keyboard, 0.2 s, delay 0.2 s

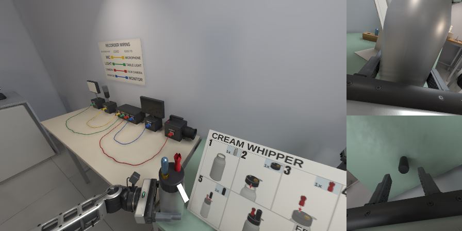R 603 384 238, -1 100 0, -63 0 77, 55. L 12 419 203, 100 -1 -3, -3 0 -100, 78. Base. Camera 499, 0 47 88, 100 0 0

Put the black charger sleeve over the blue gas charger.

L> x10
